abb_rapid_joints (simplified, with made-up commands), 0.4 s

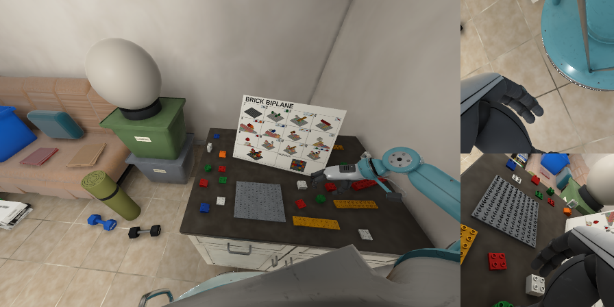R joints -34 58 31 110 92 -66 -54, 303 -429 1001, 0 1 -100, 65 76 1, 52, tips 15 13 124, 21 80 125, 4 81 125. L joints -16 6 -7 29 0 -16 7, -75 280 557, -69 6 -72, -73 -3 69, 52, tips 15 -13 124, 21 -80 125, 4 -80 125. Torso joints 443. Base. Head -14 47. Camera 108 -20 1500, 66 -17 -73, -25 -97 0
T_ROB_R: MoveAbsJ [-33.8,57.9,30.6,110.0,92.3,-65.7,-54.2], v10, fine, tool0;
T_ROB_R: g_MoveTo 52.3;
T_ROB_R: Set_thumb [15.4,13.1,124.0];
T_ROB_R: Set_index [21.1,80.2,125.1];
T_ROB_R: Set_middle [4.1,80.6,124.8];
T_ROB_L: MoveAbsJ [-16.4,5.7,-6.8,28.6,0.2,-16.0,6.9], v10, fine, tool0;
T_ROB_L: g_MoveTo 51.9;
T_ROB_L: Set_thumb [15.4,-13.4,124.0];
T_ROB_L: Set_index [21.1,-80.0,125.1];
T_ROB_L: Set_middle [4.2,-80.5,124.8];
Set_torso [443.4];
Set_base [0.0,0.0,0.0];
Set_head [-14.3,46.9];

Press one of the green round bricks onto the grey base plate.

T_ROB_R: MoveAbsJ [-30.7,57.5,24.6,102.2,94.6,-66.0,-66.4], v150, fine, tool0;
T_ROB_R: Set_thumb [15.5,12.8,124.0];
T_ROB_R: Set_index [21.1,80.4,125.2];
T_ROB_R: Set_middle [4.1,80.8,124.9];
T_ROB_L: MoveAbsJ [-16.4,5.6,-6.8,28.5,0.1,-15.9,6.9], v10, fine, tool0;
T_ROB_L: Set_thumb [14.8,-13.2,123.7];
T_ROB_L: Set_index [21.1,-80.2,125.1];
T_ROB_L: Set_middle [4.3,-80.6,124.8];
Set_base [-0.3,-0.1,0.0];
